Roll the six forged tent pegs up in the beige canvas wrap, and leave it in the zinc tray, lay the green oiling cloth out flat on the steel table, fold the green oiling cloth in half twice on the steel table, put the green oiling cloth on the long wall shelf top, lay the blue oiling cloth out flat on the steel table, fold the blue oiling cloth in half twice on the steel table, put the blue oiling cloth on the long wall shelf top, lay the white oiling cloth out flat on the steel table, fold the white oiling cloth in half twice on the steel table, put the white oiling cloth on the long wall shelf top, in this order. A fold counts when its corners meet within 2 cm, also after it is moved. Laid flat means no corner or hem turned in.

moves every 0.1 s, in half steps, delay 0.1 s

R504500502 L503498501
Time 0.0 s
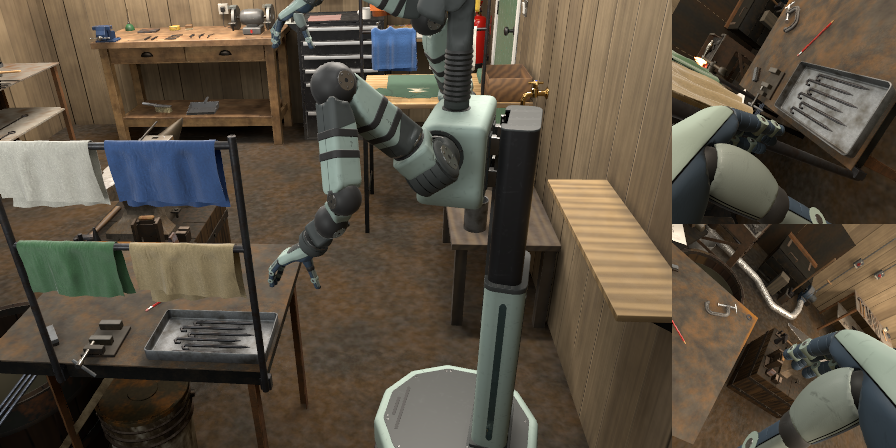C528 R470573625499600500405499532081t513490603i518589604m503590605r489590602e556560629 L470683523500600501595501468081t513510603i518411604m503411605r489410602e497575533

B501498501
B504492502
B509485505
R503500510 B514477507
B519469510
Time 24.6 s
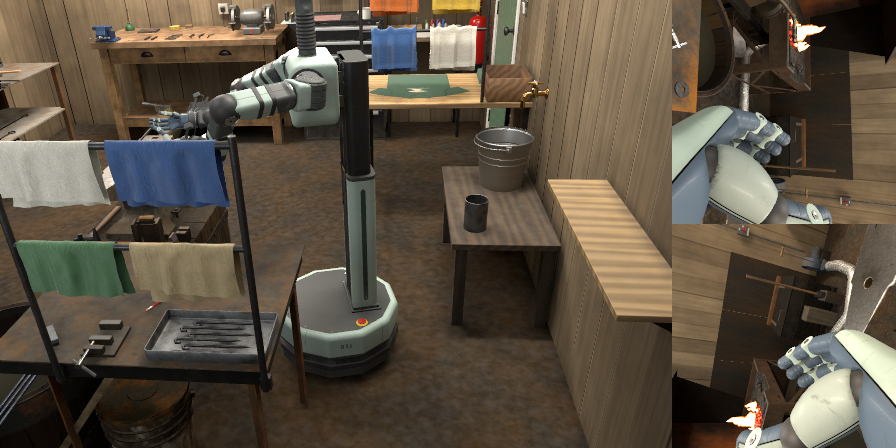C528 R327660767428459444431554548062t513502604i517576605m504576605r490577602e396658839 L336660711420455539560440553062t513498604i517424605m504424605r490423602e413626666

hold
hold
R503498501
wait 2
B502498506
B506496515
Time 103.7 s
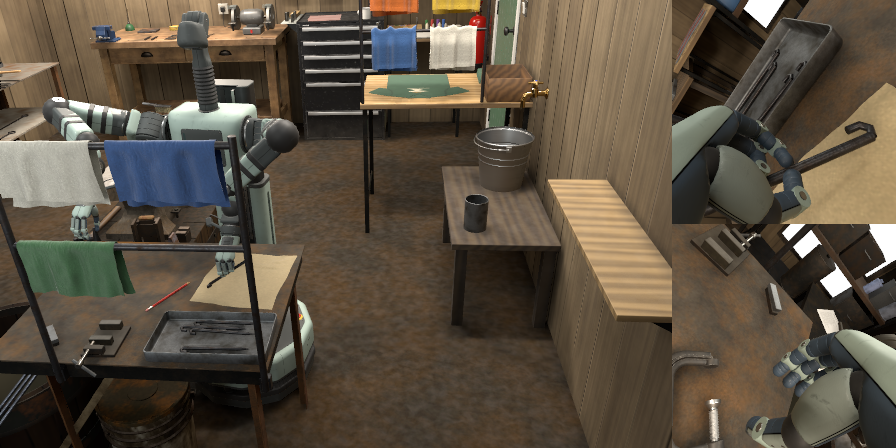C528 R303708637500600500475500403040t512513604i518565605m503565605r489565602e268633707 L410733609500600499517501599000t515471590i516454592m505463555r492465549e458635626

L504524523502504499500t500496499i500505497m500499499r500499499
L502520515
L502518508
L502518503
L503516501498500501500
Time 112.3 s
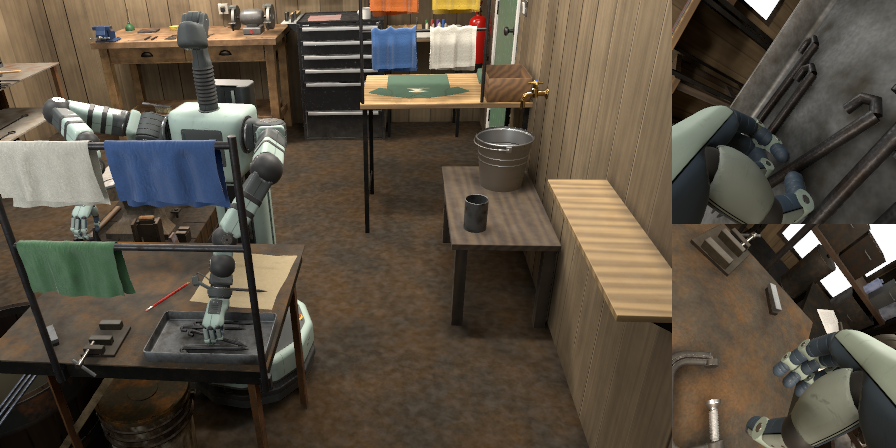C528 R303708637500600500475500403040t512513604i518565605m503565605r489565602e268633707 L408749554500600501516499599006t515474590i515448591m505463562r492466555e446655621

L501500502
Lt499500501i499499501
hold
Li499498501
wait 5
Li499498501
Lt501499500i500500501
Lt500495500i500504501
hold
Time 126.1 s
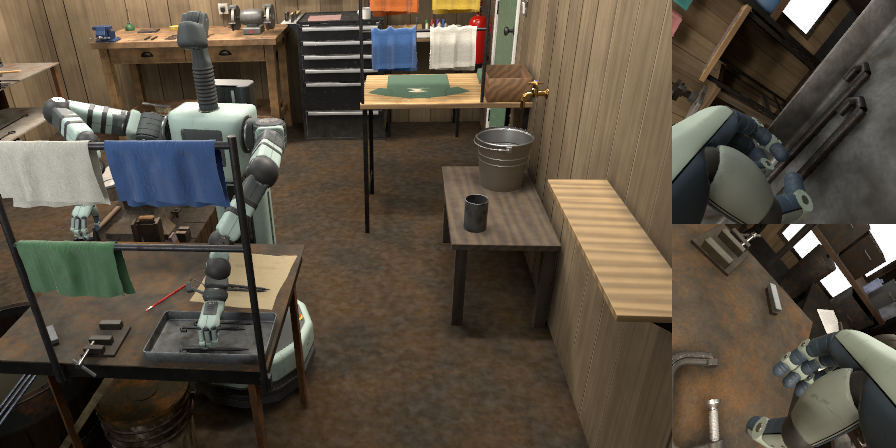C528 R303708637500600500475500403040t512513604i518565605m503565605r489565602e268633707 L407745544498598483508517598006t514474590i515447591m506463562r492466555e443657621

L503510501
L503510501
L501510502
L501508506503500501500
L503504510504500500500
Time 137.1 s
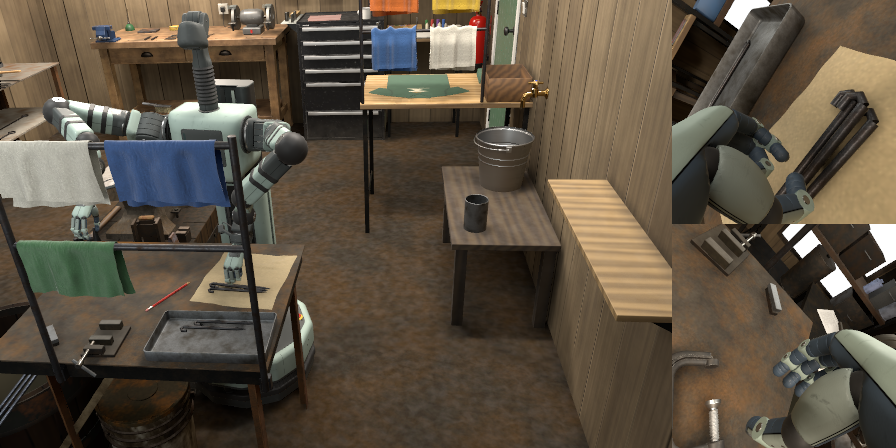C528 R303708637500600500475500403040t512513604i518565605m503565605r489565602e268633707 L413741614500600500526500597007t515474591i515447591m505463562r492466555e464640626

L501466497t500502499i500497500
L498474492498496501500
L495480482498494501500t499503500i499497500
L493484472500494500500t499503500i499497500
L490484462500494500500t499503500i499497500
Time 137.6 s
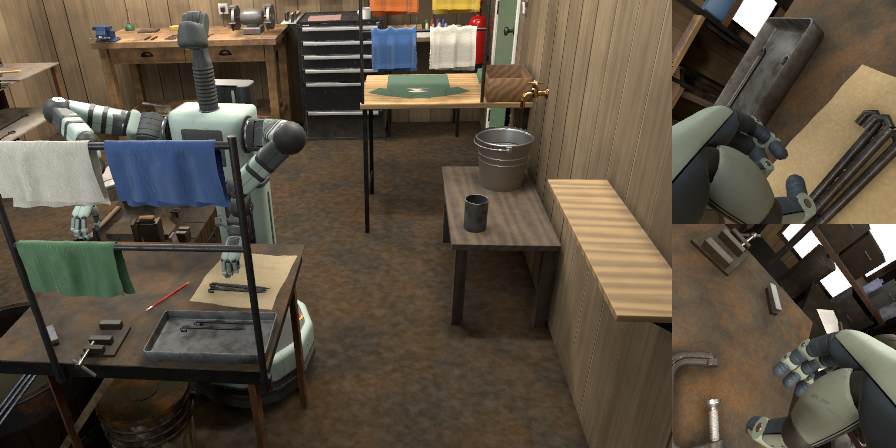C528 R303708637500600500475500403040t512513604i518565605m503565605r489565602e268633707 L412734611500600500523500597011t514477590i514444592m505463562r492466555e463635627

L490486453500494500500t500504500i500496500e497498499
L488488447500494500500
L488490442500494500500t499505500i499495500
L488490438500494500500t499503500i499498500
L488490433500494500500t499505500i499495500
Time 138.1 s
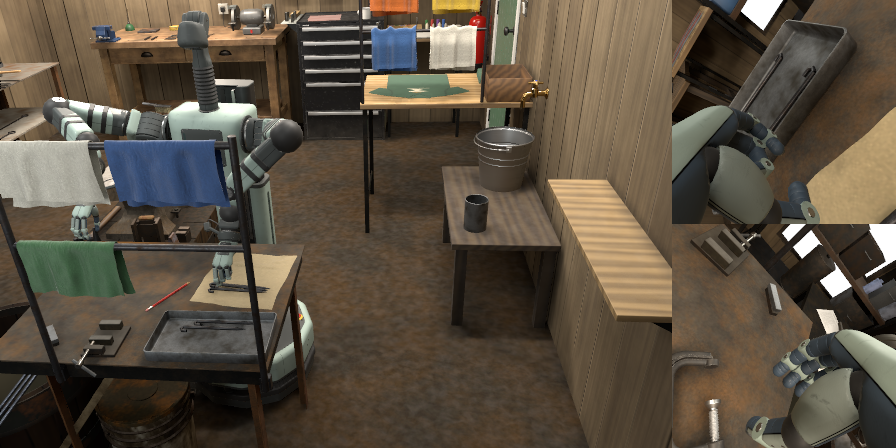C528 R303708637500600500475500403040t512513604i518565605m503565605r489565602e268633707 L408731597500600500518500598019t514483590i514438592m505463562r492466555e461634627

L486492434500494500500t500503500i500498500
L487494436500494500500t500505501i500495500
L491494439498494501500t500502500i500498500
L494496444498494501500t499505501i499495500
L495498447t499502500i499498500
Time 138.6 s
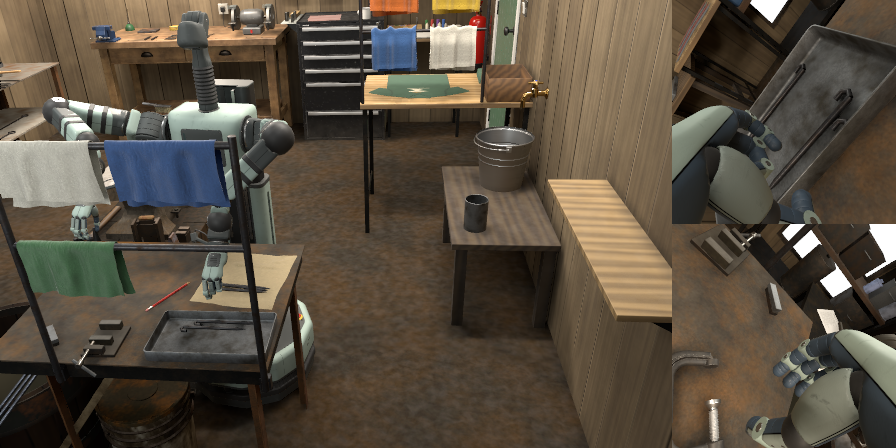C528 R303708637500600500475500403040t512513604i518565605m503565605r489565602e268633707 L405730578500600500512500599028t513488591i513433592m505463562r492466555e454635625

L497500446t499505503i499495503
L496502445t500502501i500498501
L495504443t500505504i500496504
L495504443
L496506445t500506506i500494506
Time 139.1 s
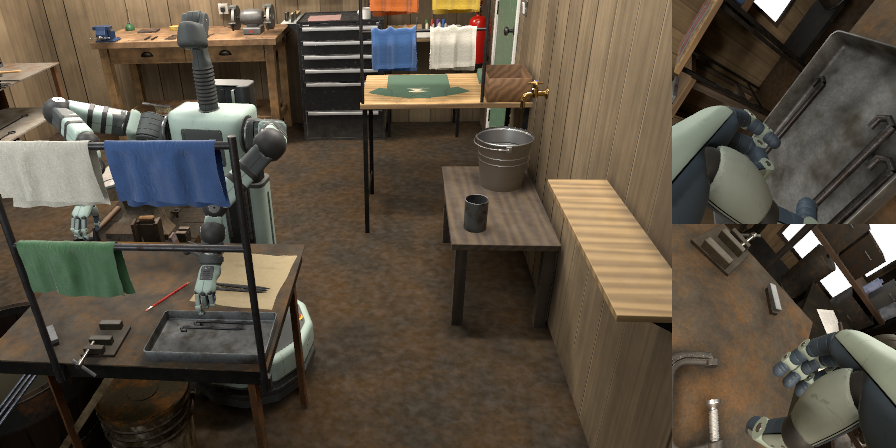C528 R303708637500600500475500403040t512513604i518565605m503565605r489565602e268633707 L403730564500600500512500599036t512494594i512427595m505463562r492466555e450638624

L495506447t500502502i500499502
L497508454t500504504i500497504
L496508461
L497508470t500505506i500494506
L499510478t500502502i500498502
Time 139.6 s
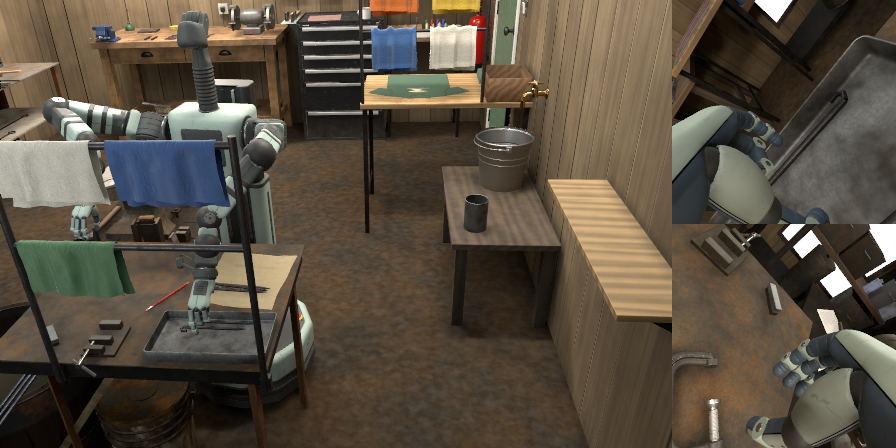C528 R303708637500600500475500403040t512513604i518565605m503565605r489565602e268633707 L401733551500600500512500599045t512500600i512421602m505463562r492466555e442645622

L500512484t502503503i501497503
L502516487t501501501
L500520488t501504501i500496500
L500522491t499502501i500499500
L500520496t499505500i500497499
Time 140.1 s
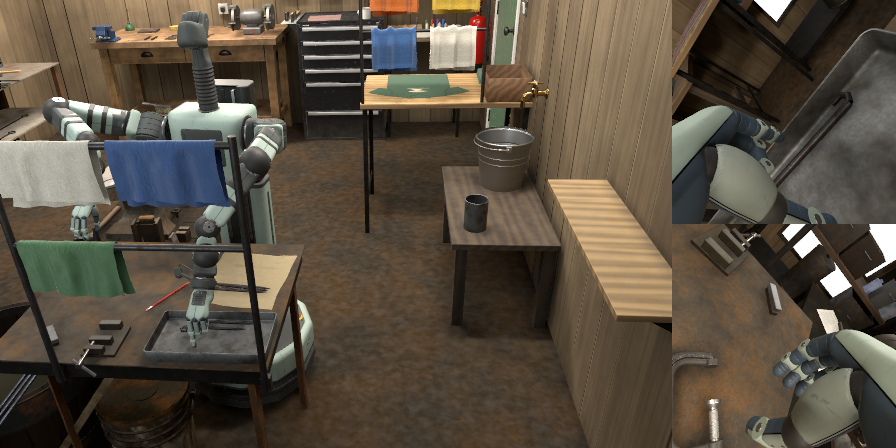C528 R303708637500600500475500403040t512513604i518565605m503565605r489565602e268633707 L401737547500600500512500599053t514505604i513416605m505463562r492466555e438650621

L502516499i500497499
L503512501t500504499i500495499
hold
L501500502
Li500497499
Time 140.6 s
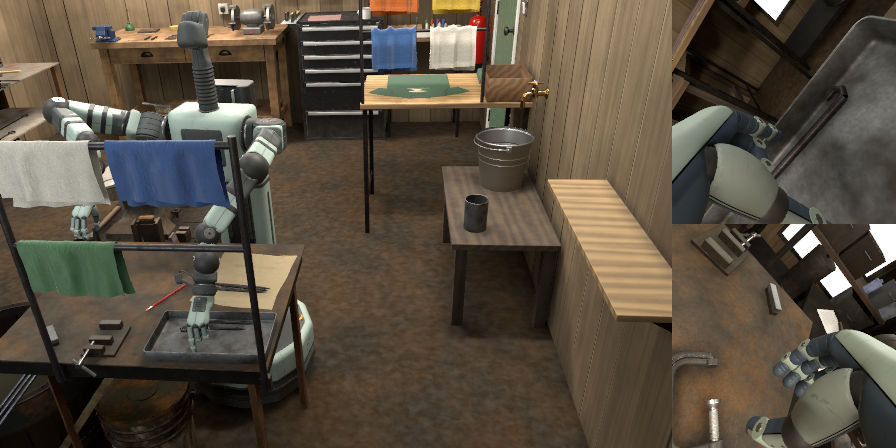C528 R303708637500600500475500403040t512513604i518565605m503565605r489565602e268633707 L401741546500600500512500599060t513510603i513413604m505463562r492466555e436654621

Li500497499
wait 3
Li500498499
hold
L501502502
L501506502
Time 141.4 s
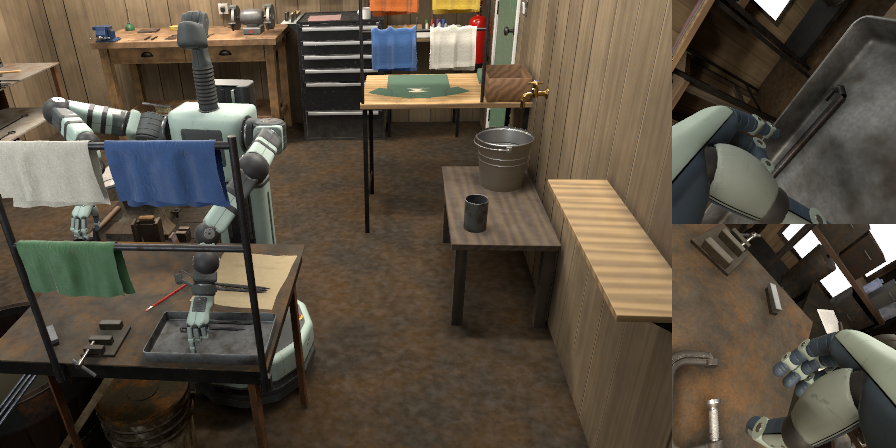C528 R303708637500600500475500403040t512513604i518565605m503565605r489565602e268633707 L401741546500600500512500599061t513510603i513411603m505463562r492466555e436654621

L504512502
L504516502
L504518502i500501500
L501516502t500499500i500502501
L502512503
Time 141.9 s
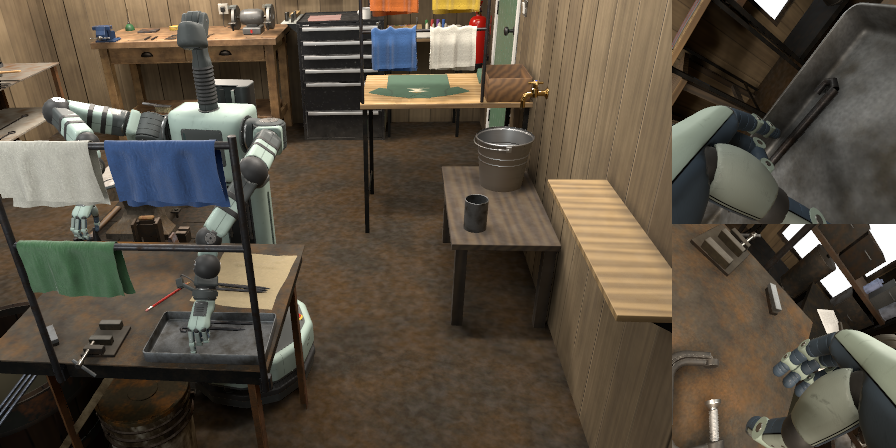C528 R303708637500600500475500403040t512513604i518565605m503565605r489565602e268633707 L401745546500600500512500599061t513510603i513411603m505463562r492466555e435657621

L503506505i500504502
L502500508t500496502i500505502
L502498512
L504500511t500492502i500508502m500500499
L504502507t500490502i500509502m501500497r500500497
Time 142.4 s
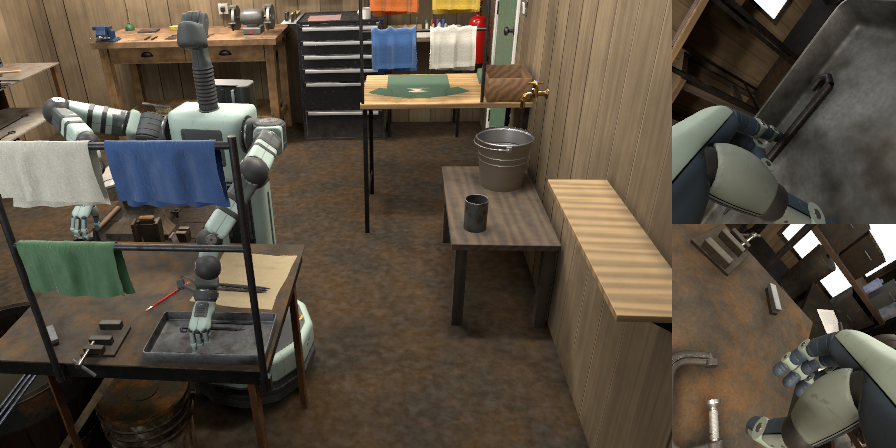C528 R303708637500600500475500403040t512513604i518565605m503565605r489565602e268633707 L401746547500600500512500599055t513506605i513415605m505463562r492466555e436657621

hold
L500506504m500500497e500514500
Li500504501m500500497r500500498
L503510505r500500498
Lm500500497r500500498
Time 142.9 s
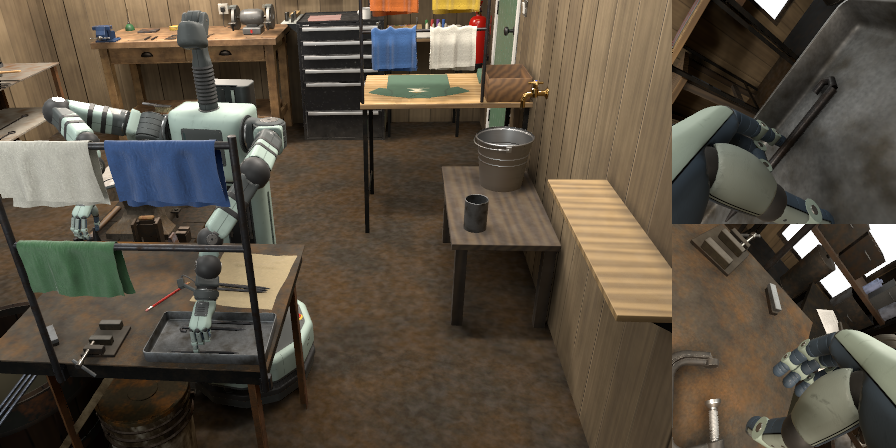C528 R303708637500600500475500403040t512513604i518565605m503565605r489565602e268633707 L401746548499600500512500599046t512500606i512421607m505463557r492466551e437658621

L503512505r500500498
L503514505m500500498r500499498
L503516505m500499498
L503518505
L502518508
L502520508
L504522507
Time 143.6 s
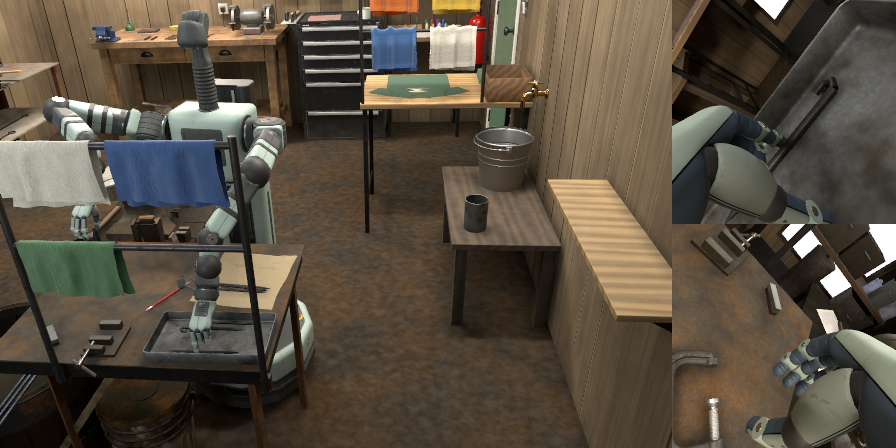C528 R303708637500600500475500403040t512513604i518565605m503565605r489565602e268633707 L401746548499600500511501599047t512501606i512421607m505462554r492465549e437658621

hold
L505524509502500499500
hold
L503526510
hold
hold
L503528510
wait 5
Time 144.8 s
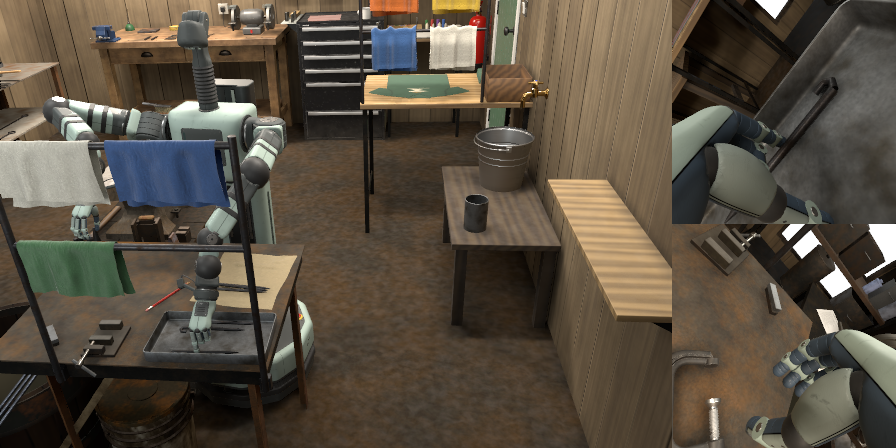C528 R303708637500600500475500403040t512513604i518565605m503565605r489565602e268633707 L401746548499600500511500599047t512501606i512421607m505462554r492465549e436658621

L504530511
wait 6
L503522510
L503514510
L505506509
L504498507
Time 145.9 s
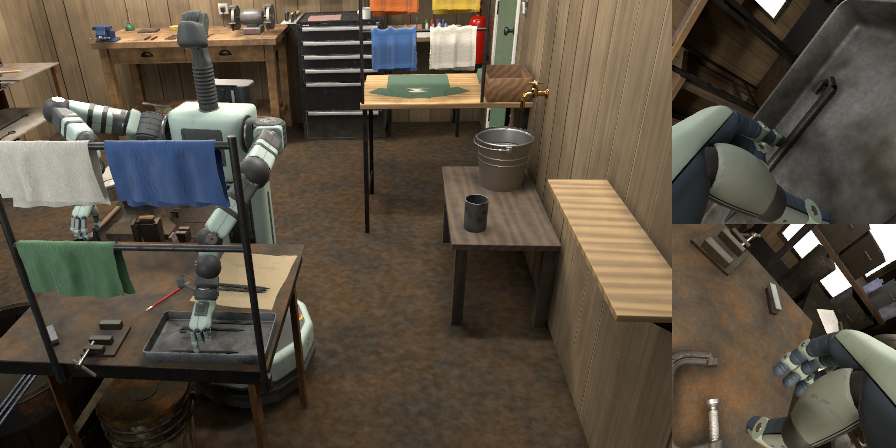C528 R303708637500600500475500403040t512513604i518565605m503565605r489565602e268633707 L401746548500600500511500599046t512500606i512420607m505462554r492465549e437658621

L504490507
L503484505
L502480503r500499499
L501478502
L501480502
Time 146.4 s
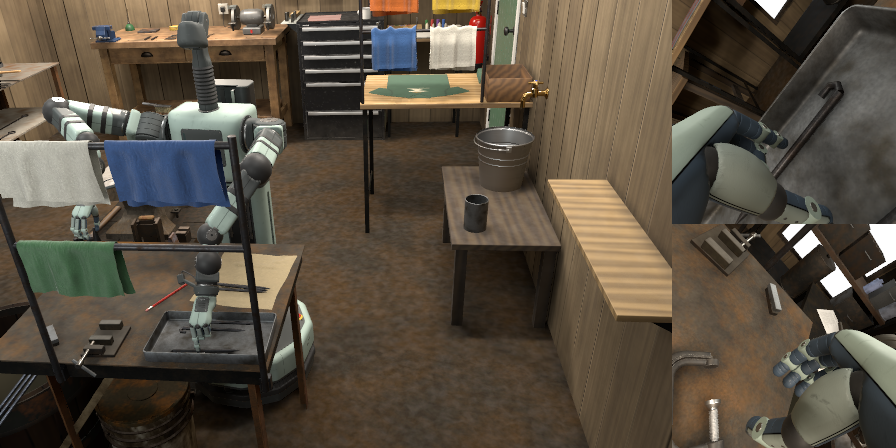C528 R303708637500600500475500403040t512513604i518565605m503565605r489565602e268633707 L401743549500600500511500599042t513497606i512423607m505462554r492464548e438654621

L500480500t500506498i500494498m500501509r500502508
L501480502t500504495i500496497
L501480502t500502495
L501480502t500497493i500499497m500500502
L501480502t500496494i500502494
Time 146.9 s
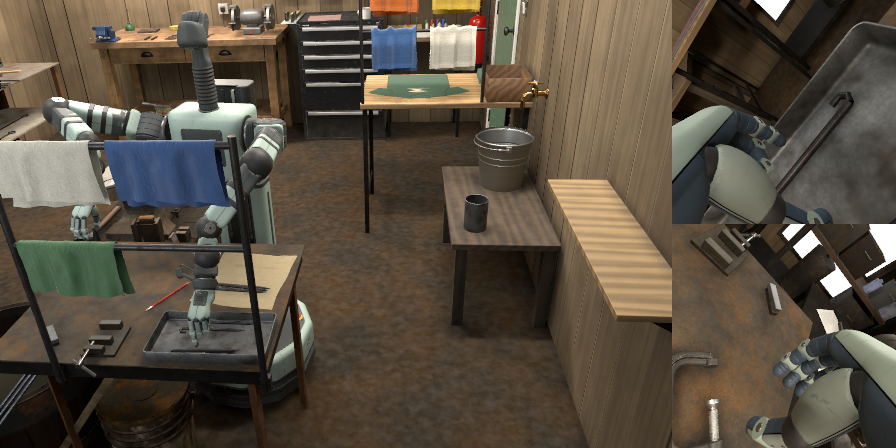C528 R303708637500600500475500403040t512513604i518565605m503565605r489565602e268633707 L401738549500600500511500599045t513500602i513421605m505463562r492466555e439651621

L504484502t500495494i500504494
Lt500495493i500504494
L501496502t500495494i500504494
Lt500496496i500504494
L501498502t500495498i500504495
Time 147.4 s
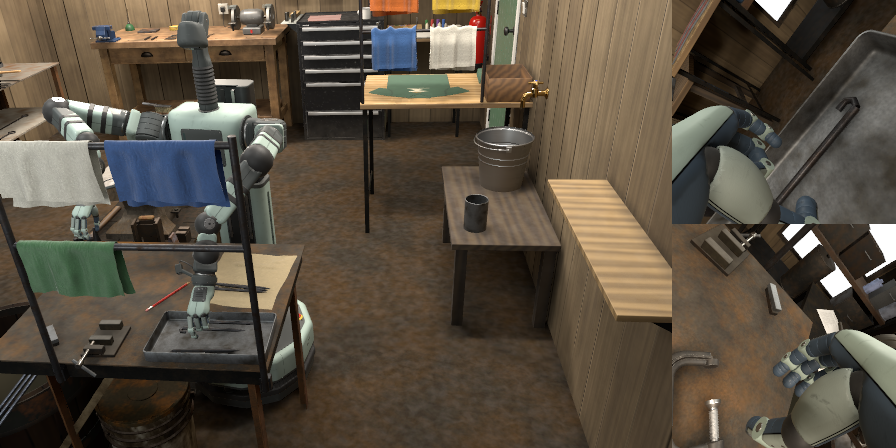C528 R303708637500600500475500403040t512513604i518565605m503565605r489565602e268633707 L401735549500600500511500599034t513491592i513427596m505463563r492466556e440648621

Lt500496499i500505497
Lt500496500i500505499
Lt501495500
Li501505500
Li501505500
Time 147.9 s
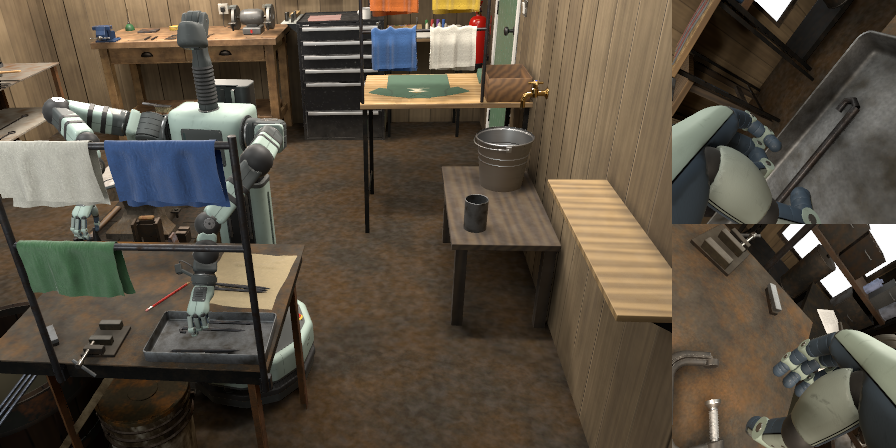C528 R303708637500600500475500403040t512513604i518565605m503565605r489565602e268633707 L401735549500600500511500599023t514484591i513435592m505463563r492466556e440648621

Li501505500
Lt500499500i501505500
Lt500499500i501505500
Lt500498500i500505500
Lt500496500i500505500
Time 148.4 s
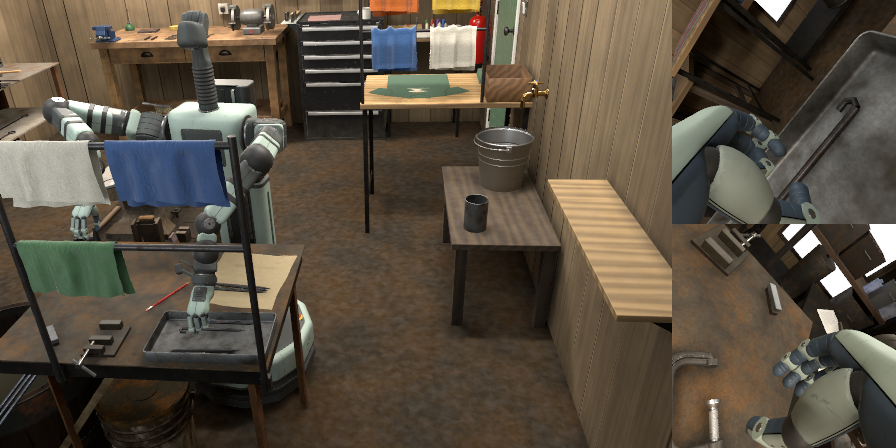C528 R303708637500600500475500403040t512513604i518565605m503565605r489565602e268633707 L401735549500600500511500599016t514482591i515443592m505463563r492466556e440648621

Lt500496500i500505500
Lt501496500i501505500
Lt501497500i501505500
Lt501497500i501505500
Lt500497500i500505500
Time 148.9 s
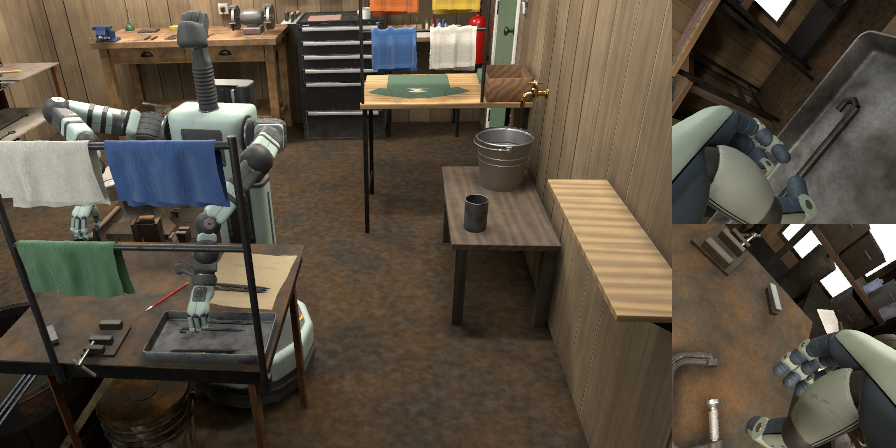C528 R303708637500600500475500403040t512513604i518565605m503565605r489565602e268633707 L401735549500600500511500599008t515477591i515450592m505464563r492466556e440648621

Lt499496500i500505500
Lt500496500i501505500
Lt500496499i501504499
Lt500496499
Lt500498500i499495500
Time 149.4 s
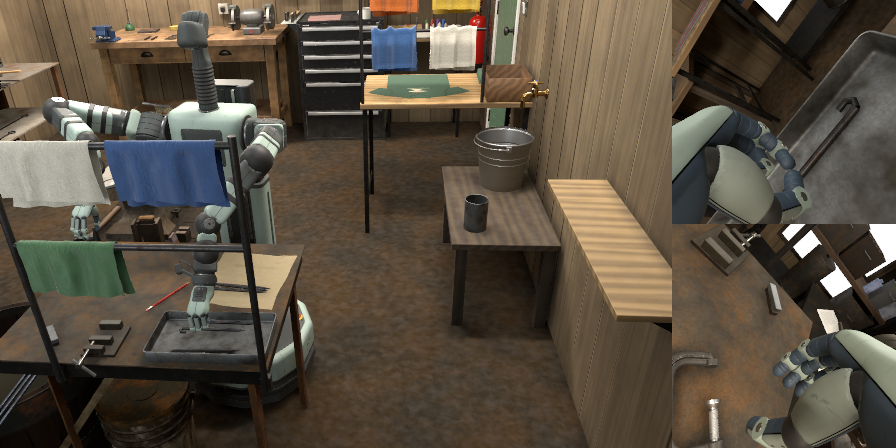C528 R303708637500600500475500403040t512513604i518565605m503565605r489565602e268633707 L401735549500600500511500599000t515470590i516457592m505464562r492466556e440648621

L504500502
L503502501504500500500t500501500i499494500
L501504502506500499500t500505500i499493500
L501506502506500499500t500502500i500497500
L501508502509500500500t500505500i499496500
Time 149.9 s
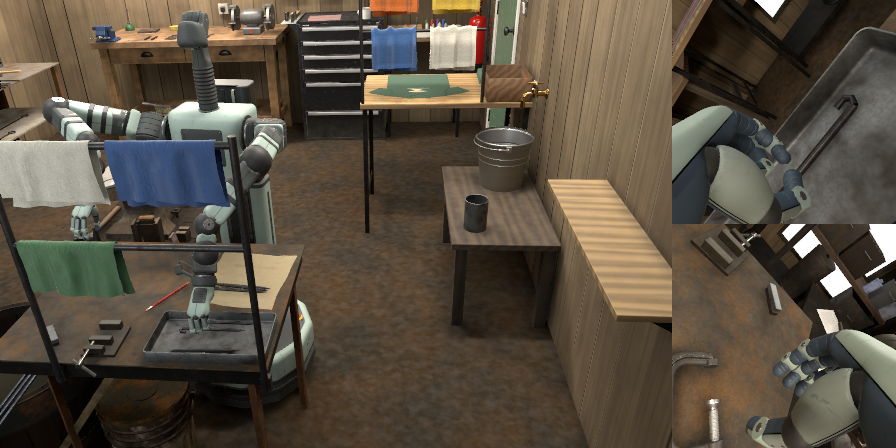C528 R303708637500600500475500403040t512513604i518565605m503565605r489565602e268633707 L401736549500600503512497599004t515472591i515449592m505464563r492466556e439649621

L503508501511498499500t500502500
L503508501511498499500t500505500i499495500
L500506500509500500500t500502500i500498500
L501506502509500500500t500505500i500496500
L502504503506500499500t500503500i500498500
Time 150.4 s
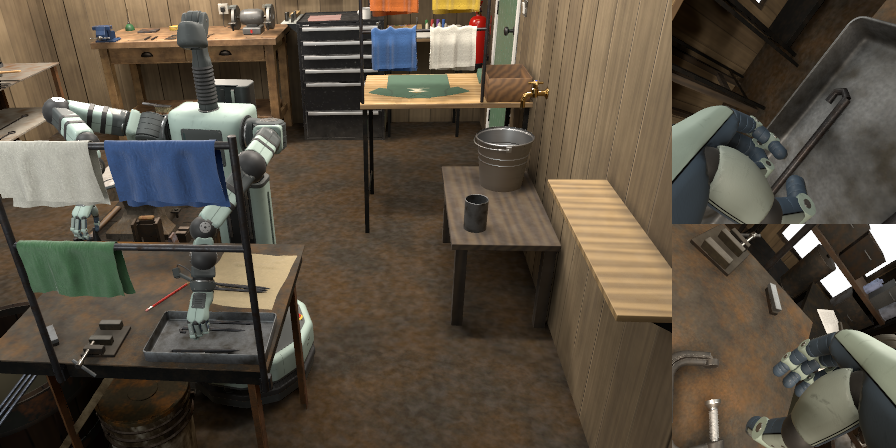C528 R303708637500600500475500403040t512513604i518565605m503565605r489565602e268633707 L401738549501599512511487599011t514477590i514444592m505464563r492466556e434653621

L501502502504500500500t499506501i499495500
Lt499508501i499493500
Lt497510501i498490500
Lt499510502i499489502
Lt499511506i499489506
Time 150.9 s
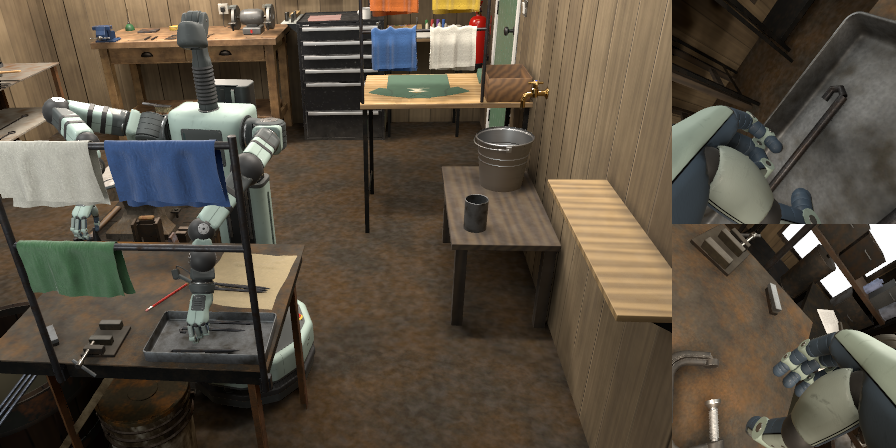C528 R303708637500600500475500403040t512513604i518565605m503565605r489565602e268633707 L401739549502599516511484598029t512489592i513432593m505464563r492466556e432654621

Lt500511509i500489510
Lt500511510i500491510
Lt502509507i501492506
Lt502510502i501494502
Lt500507500i500494500
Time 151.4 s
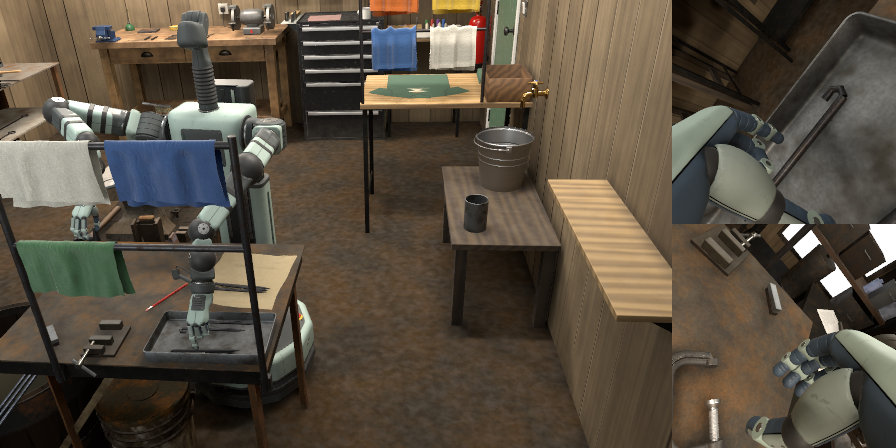C528 R303708637500600500475500403040t512513604i518565605m503565605r489565602e268633707 L401739549502599515511484598053t513505604i513416604m505464563r492466556e432654621

hold
hold
hold
L502502503
L502506503
L500512504
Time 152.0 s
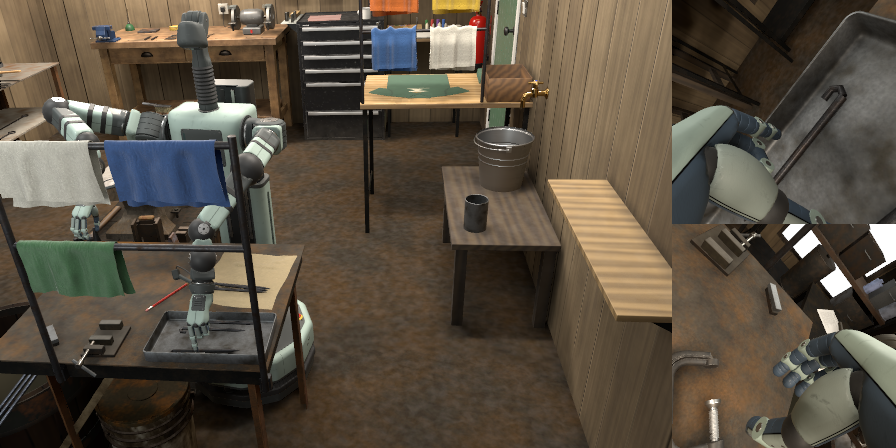C528 R303708637500600500475500403040t512513604i518565605m503565605r489565602e268633707 L401739549502599515511484598061t513510603i513411604m505464563r492466556e432654621

L498514504
L498516505
L499516507
L500512509
L500506509
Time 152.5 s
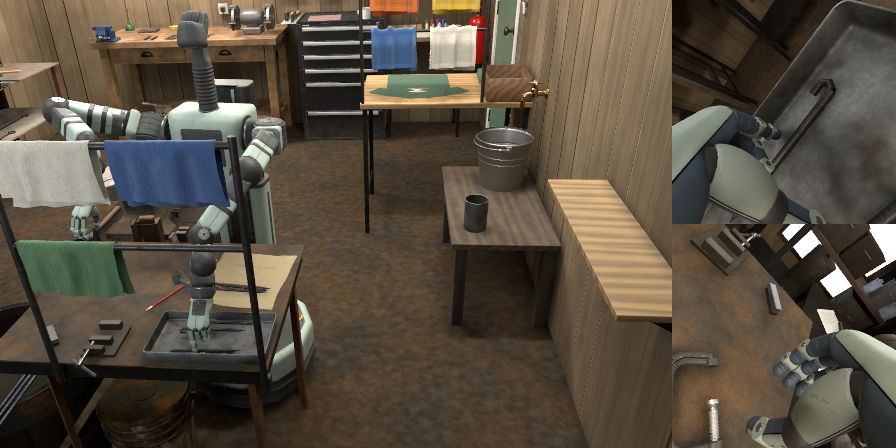C528 R303708637500600500475500403040t512513604i518565605m503565605r489565602e268633707 L401744550502599516511484598061t513510603i513411604m505464563r492466556e431657621

L503502514
L504500523
L504498528
L504498528
L504498523
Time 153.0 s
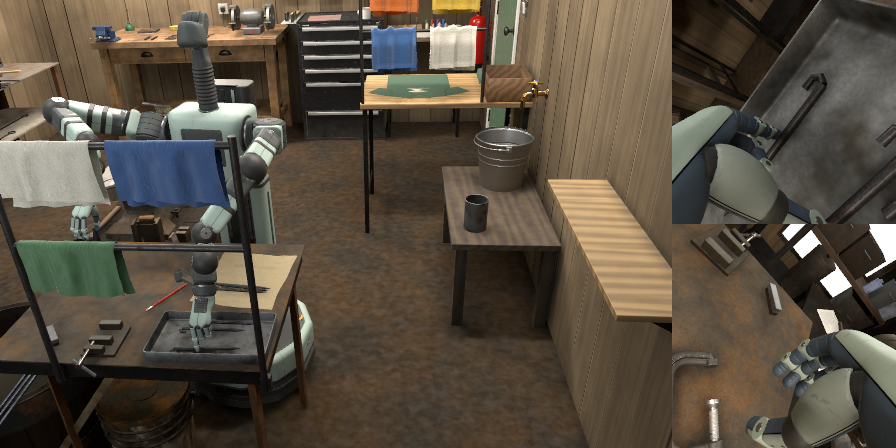C528 R303708637500600500475500403040t512513604i518565605m503565605r489565602e268633707 L401744555502599515511485598061t513510603i513411604m505464563r492466556e436654621

L504498516
L502492508
L501484502
L502480499
L502480499
